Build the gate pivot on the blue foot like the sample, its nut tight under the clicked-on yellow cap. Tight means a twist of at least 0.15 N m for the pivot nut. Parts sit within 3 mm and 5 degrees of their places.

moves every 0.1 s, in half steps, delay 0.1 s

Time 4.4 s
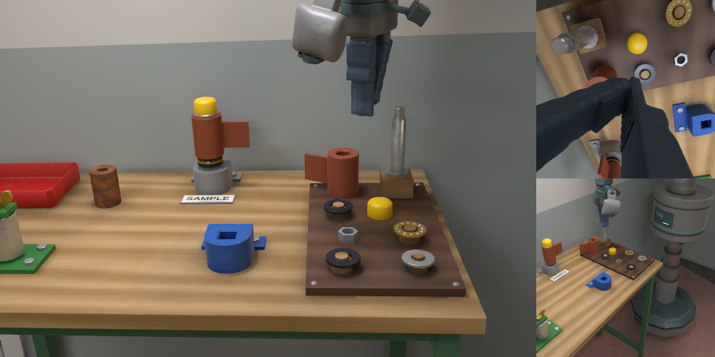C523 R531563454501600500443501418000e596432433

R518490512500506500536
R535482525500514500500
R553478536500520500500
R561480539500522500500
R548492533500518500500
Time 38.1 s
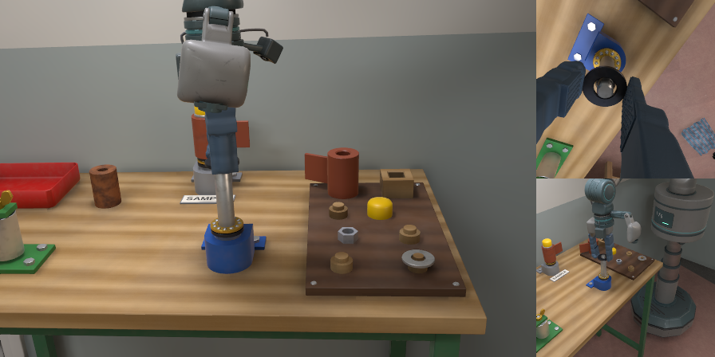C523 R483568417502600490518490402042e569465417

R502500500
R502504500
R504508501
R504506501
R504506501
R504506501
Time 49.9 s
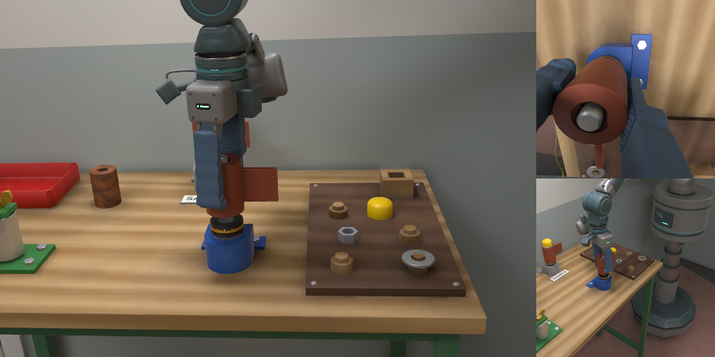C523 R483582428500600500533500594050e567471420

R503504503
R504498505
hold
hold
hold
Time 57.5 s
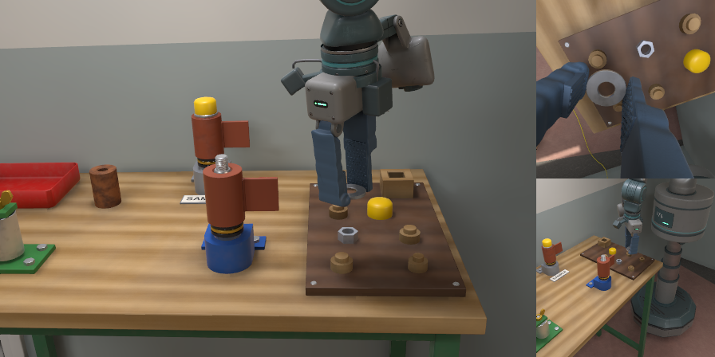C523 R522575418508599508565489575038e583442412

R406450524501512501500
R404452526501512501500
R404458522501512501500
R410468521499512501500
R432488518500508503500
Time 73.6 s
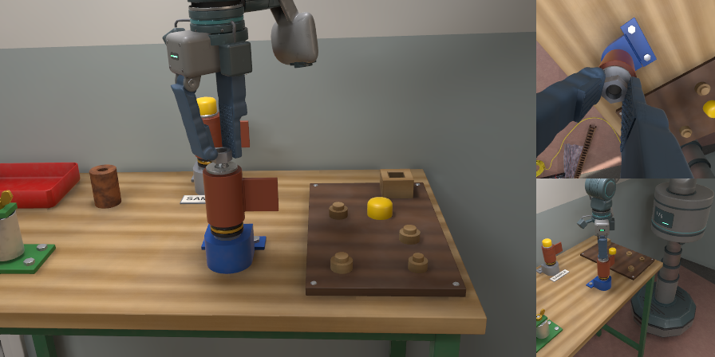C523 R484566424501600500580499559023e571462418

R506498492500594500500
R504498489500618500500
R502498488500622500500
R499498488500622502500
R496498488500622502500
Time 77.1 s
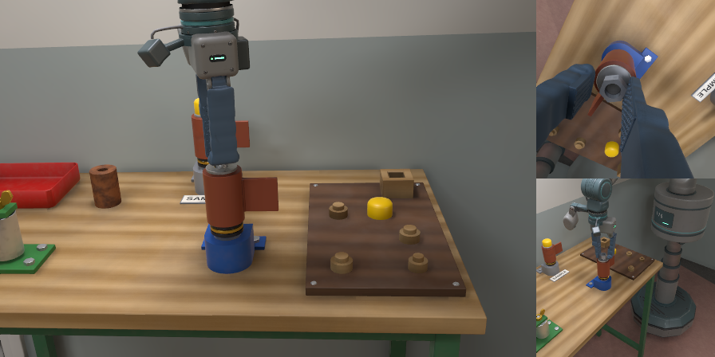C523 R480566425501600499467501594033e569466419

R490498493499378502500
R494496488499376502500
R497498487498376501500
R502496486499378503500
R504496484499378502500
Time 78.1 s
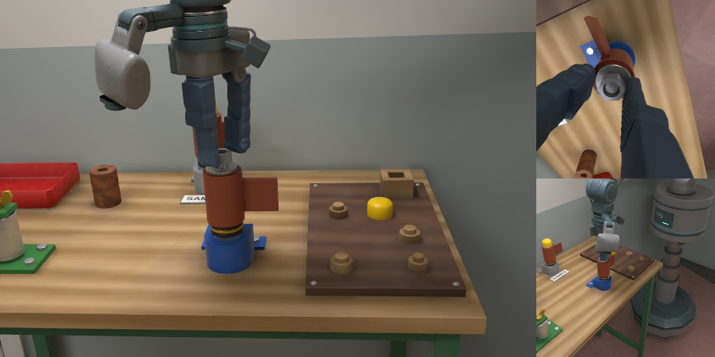C523 R479567419500600500441500419033e568468416

R520496498500378500500
R519496500500378500500
R518496502500378500500
R517496508500378500500
R517496511499378502500
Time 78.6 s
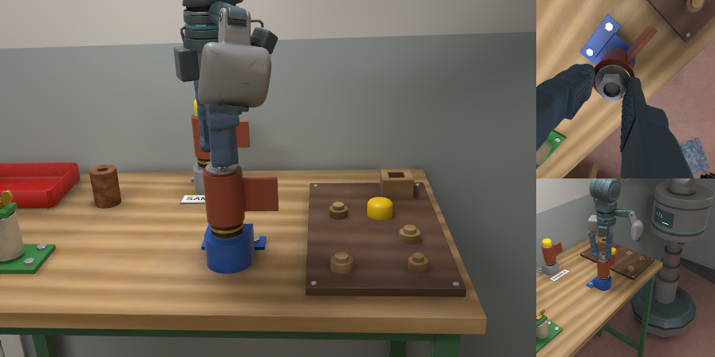C523 R483566418500600500544500410033e570463415

R515498514499378502500
R510496516500376500500
R506496517500376500500
R504498516500378500500
R502498516500378500500
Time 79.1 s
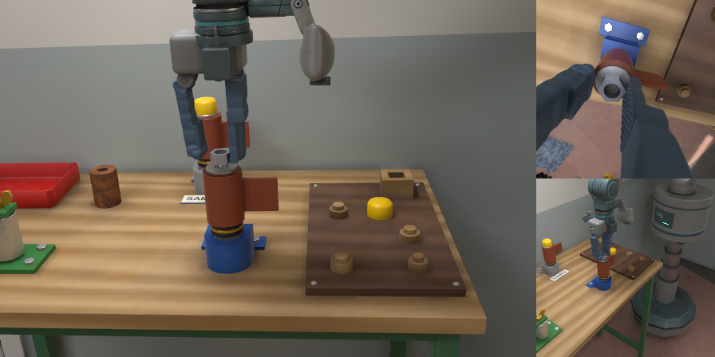C523 R485566422500600499600500498033e571461417

R499496514500386500500
R498496508500426500500
R497496501499470502467
hold
hold
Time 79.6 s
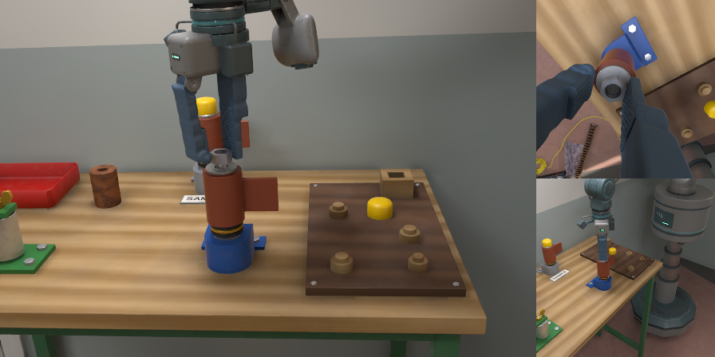C523 R484566424501600499580500560031e571462418

R503498502
R503498502500508500500
R504498498501548498500
R507498493501594498500
R506498490503618499500
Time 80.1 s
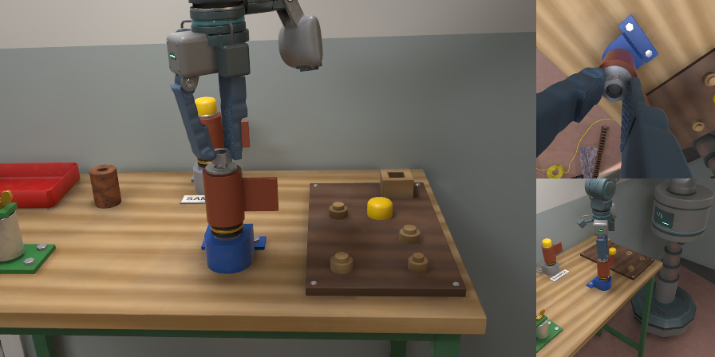C523 R484566423501600499591500541022e571462418

R503498490501624498500
R499498490500622498500
R499498490500622498500
R497498491500622500500
R494498494500624500500
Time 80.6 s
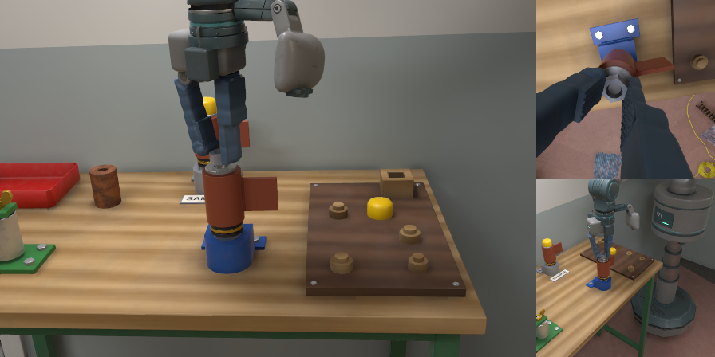C523 R484566420501600500579499439022e571462416

R493498496500624500500
R491498499498624499500
R491498501498622499500
R492498503500622500500
R490500505500624500500
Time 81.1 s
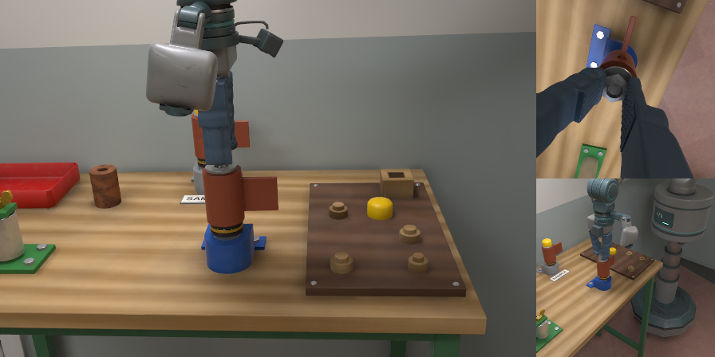C523 R481566419501600500482500402022e569465416

R492500507501624502500
R494500510499622503500
R495500513500622503500
R498498513499624502500
R500500515500624500500
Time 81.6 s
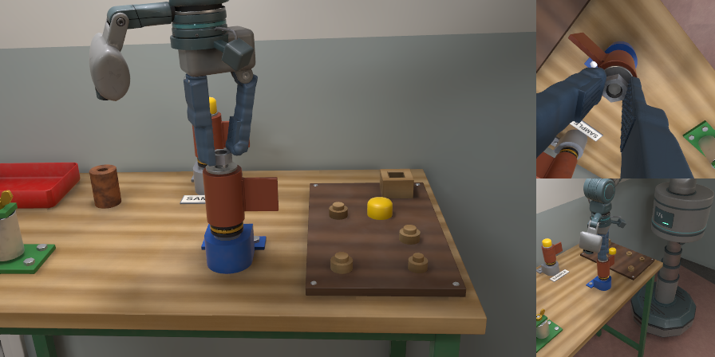C523 R479566421501600499404501471022e568469416

R503500515502622500500
R507500514502622500500
R509500512502622501500
R511498512502622499500
R513498510502622499500
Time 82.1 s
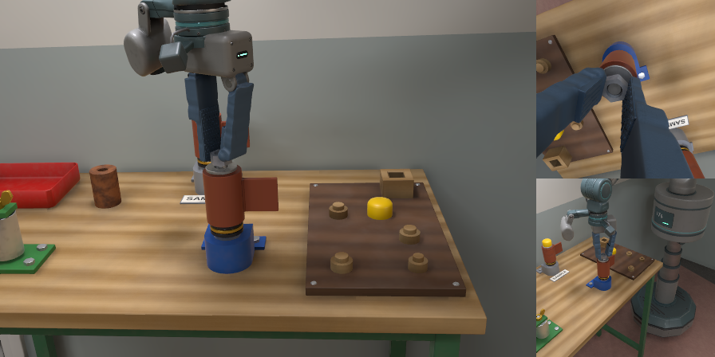C523 R479567424500600499430501571022e568468418

R514498508503616500500
R511498505503576499500
hold
hold
hold
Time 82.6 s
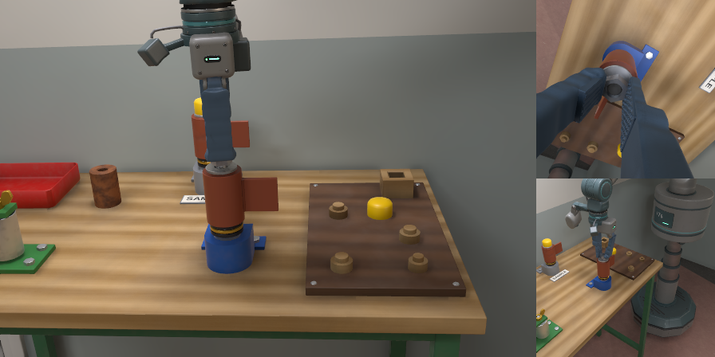C523 R481567425501600499489501599022e569466419

R504498502502500500511
hold
hold
R504504498
R500498500500474500500
R496496502500428500500
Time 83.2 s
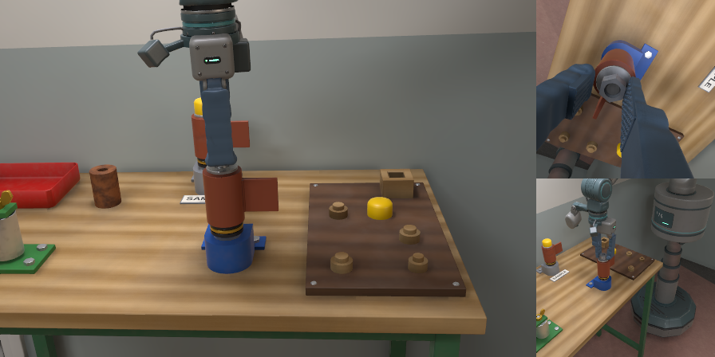C523 R481567425501600500489501599033e569466419

R492496501500390502500
R489498494499378502500
R492496490499378502500
R495498487499378501500
R498496487498376501500
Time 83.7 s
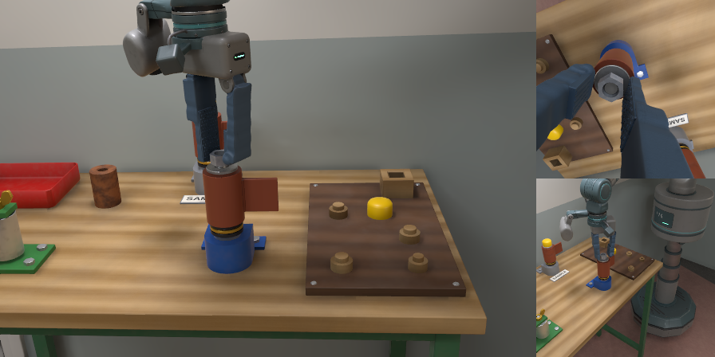C523 R478567424501600500417501556033e568470418

R502496484498376501500
R506496485498376502500
R509496487498378502500
R512496489499378502500
R515498490500378500500
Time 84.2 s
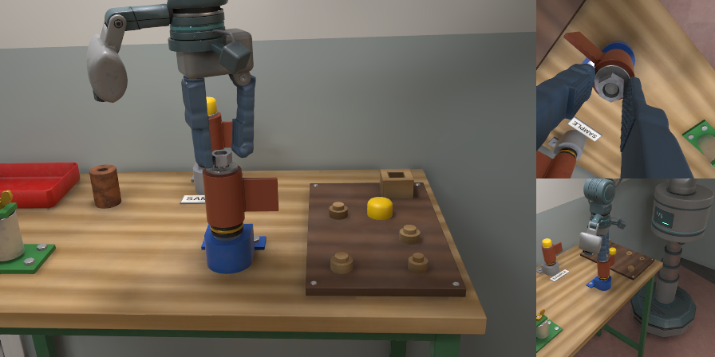C523 R478567420501600500412500452033e568469416

R517498493500378500500
R518496497498378501500
R520496500498378501500
R521496502498378500500
R518496504500376500500
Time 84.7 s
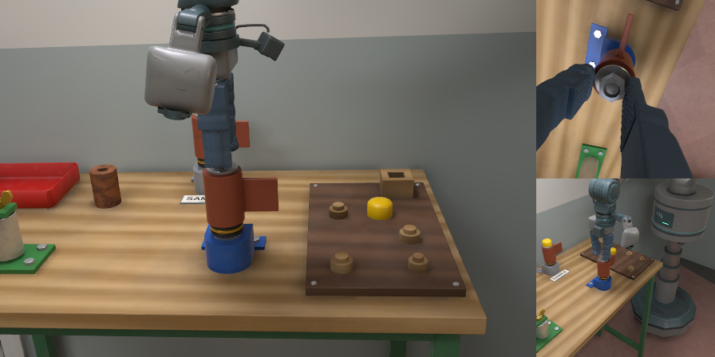C523 R482567418500600500502500400033e570464415

R517496508500376500500
R514498511500378500500
R512496514500378500500
R511496517500378500500
R506496517500378500500
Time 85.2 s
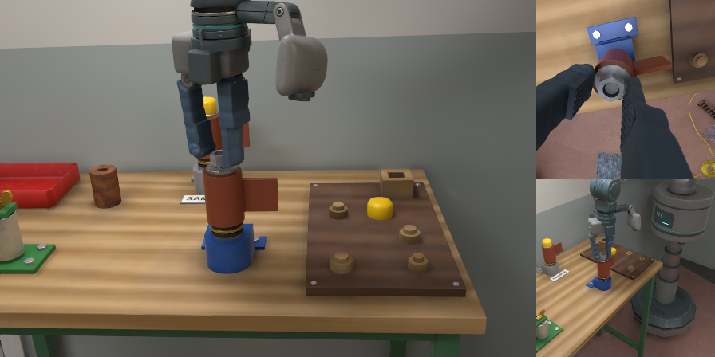C523 R485567420500600500590500455033e571461416

R502498518498378500500
R499498516500376500500
R498498512500402500500
R497496503500450500500
R498496499500486500467
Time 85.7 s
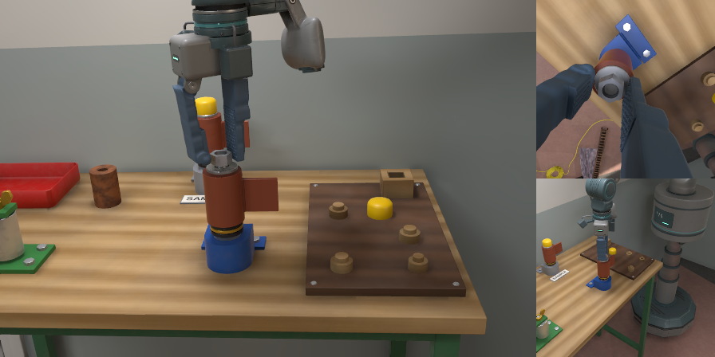C523 R485567424501600500584499554033e571462418

hold
hold
hold
R506498499499528502500
R506498495499574502500
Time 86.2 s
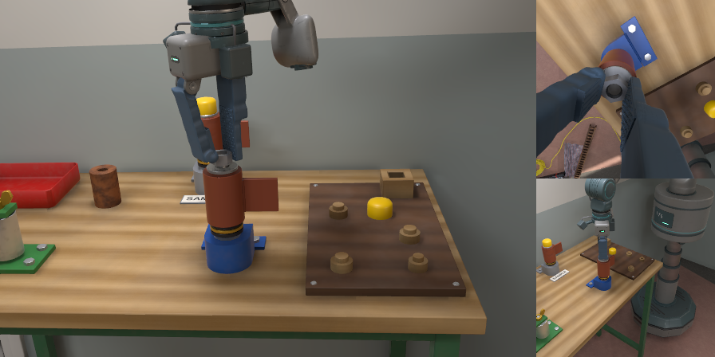C523 R484567424501600500580499560023e570463418

R506498490500608500500
R505498489502620501500
R502498488502622500500
R500498490500624500500
R496498491500624500500
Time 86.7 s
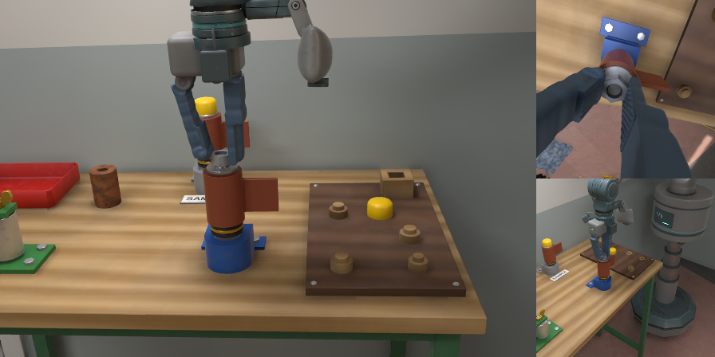C523 R485567421501600500597499477023e571462417

R495498494500624500500
R493498495503622500500
R492498497503622500500
R491498500502622501500
R491498502500624500500
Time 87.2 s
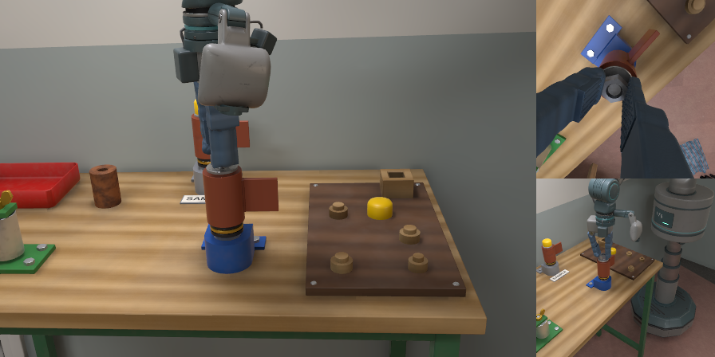C523 R482567419501600500524499403023e570465416

R492498506502624500500
R491498508502622500500
R493498510502622499500
R497498512502624499500
R499498513503624500500
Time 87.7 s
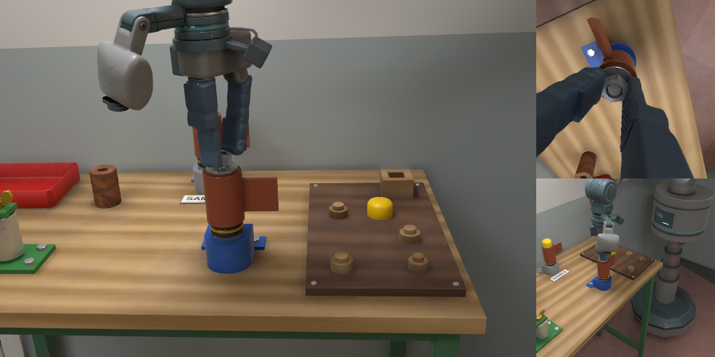C523 R479567420501600499425500434023e568468416

R501498514503622499500
R504498514502622499500
R507498514502622498500
R510498513502622498500
R511498513501622497500
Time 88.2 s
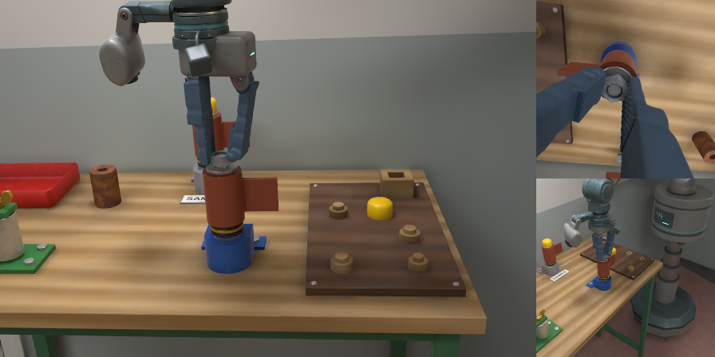C523 R479567423500600499407500536023e568468418

R514498510501624497500
R516498507500624497500
R514498504499596497500
R509498503499550497500
hold
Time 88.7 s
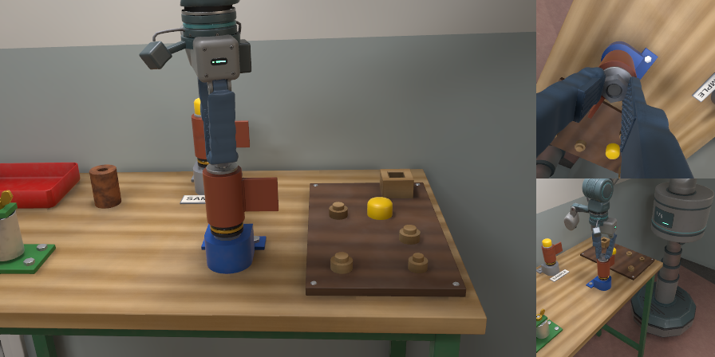C523 R481567425499600500483500599023e569465418

hold
hold
R504498500500500498510
hold
hold
hold
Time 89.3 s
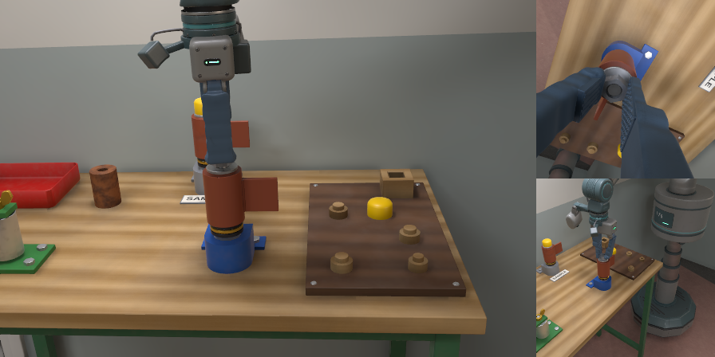C523 R481567425500600500490500599023e569466418

hold
hold
hold
R504496500
R500496502500474500500
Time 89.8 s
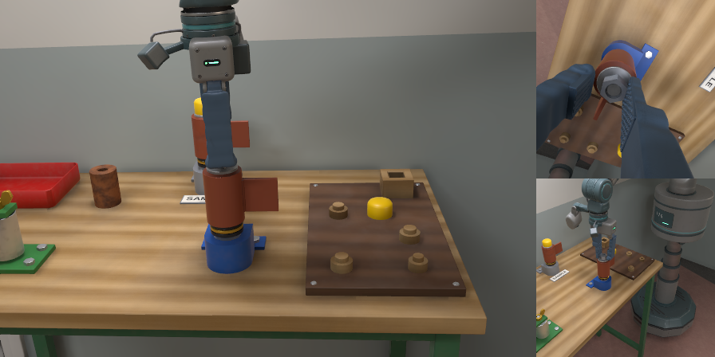C523 R481567425501600500489500599033e569466418

R494496503498428502500
R488496500498392502500
R489496496499378502500
R492496490499376502500
R495498487499378501500
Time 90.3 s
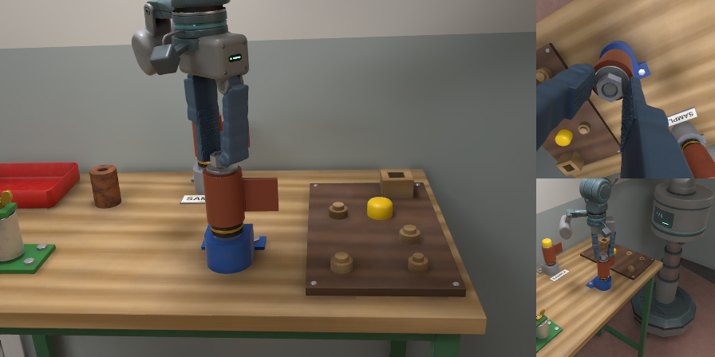C523 R478567424501600500424501565033e568469418

R498496487498378501500
R503496486499376503500
R506496485498376502500
R509496486500378502500
R511498489499378502500
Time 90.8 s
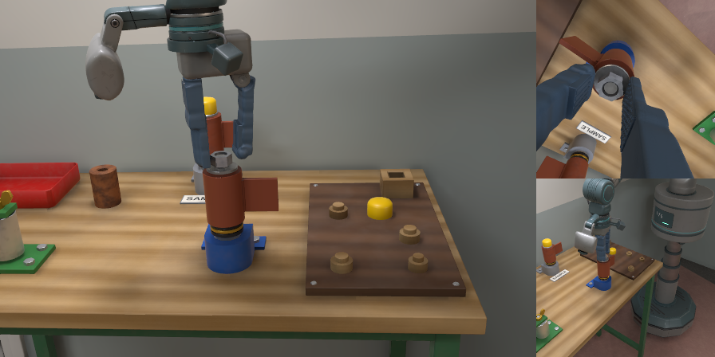C523 R478567420501600500407500462033e567470417

R515496490499378502500
R516496493500378500500
R518496494500378500500
R519498498498378501500
R519498502498378500500
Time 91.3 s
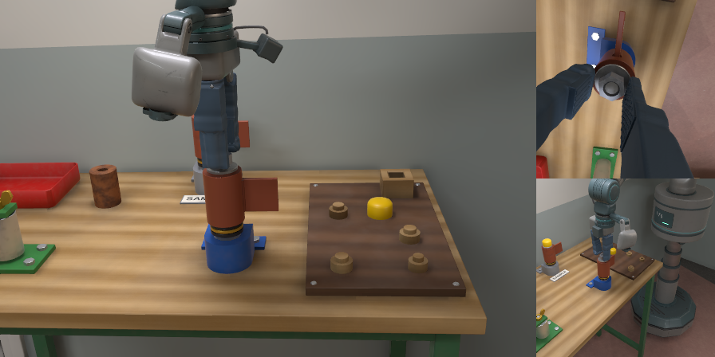C523 R481567418500600500490500400033e569466415

R518496508500376500500
R516496510500376500500
R515496511500378500500
R515498514500378500500
R510496515500378500500
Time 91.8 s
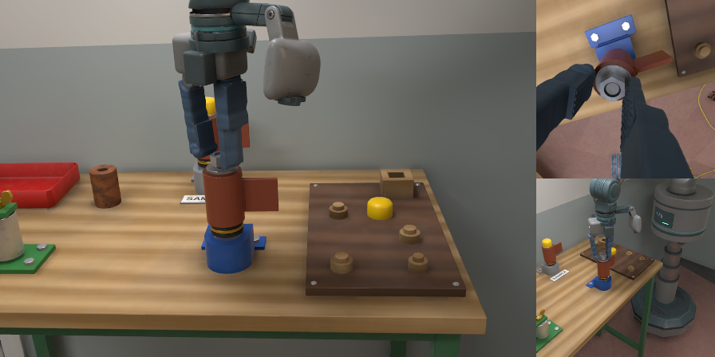C523 R484567420500600500584500445033e571462416

R508496516500378500500
R502496516500378500500
R499498516500376500500
R498498512500402500500
R498498506500450500500
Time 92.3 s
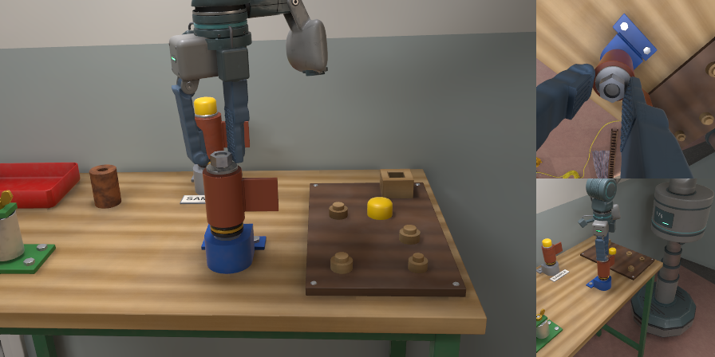C523 R485567424501600500588499548033e571462418

R498496499499486502467
hold
hold
hold
hold
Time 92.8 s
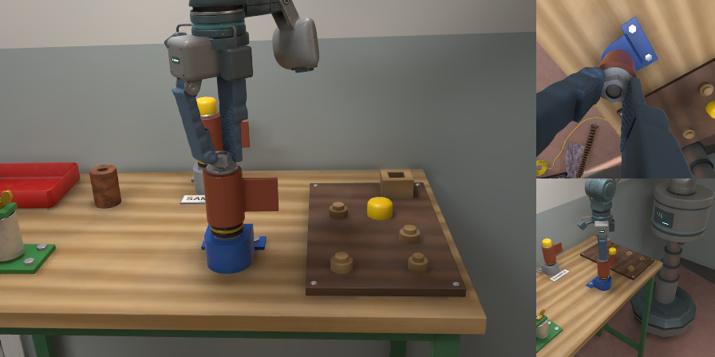C523 R484567424501600499581500559023e571463418

hold
R504496498500526500500
R505496493500572500500
R506496490500608500500
R503496488500622500500
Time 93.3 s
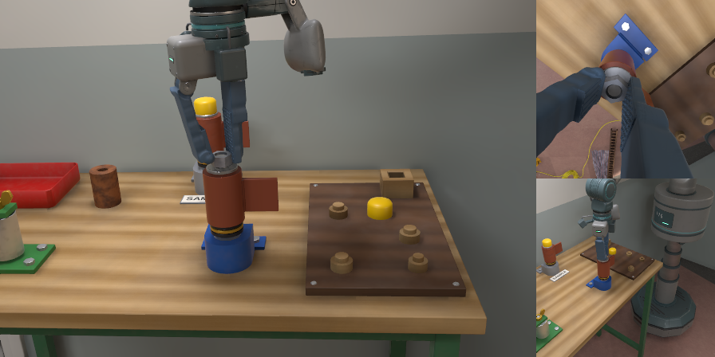C523 R484567423501600500595499530023e570463418

R500496488500622500500
R498496490500622500500
R496498491500622500500
R494498492500624500500
R492498493500622500500
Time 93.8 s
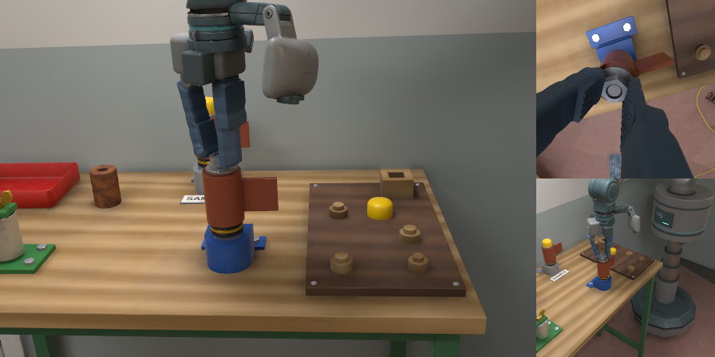C523 R484567420501600499571499429023e570463416

R491498498500622500500
R491498500500622500500
R491498502500624500500
R492498504502622500500
R491498508502622500500
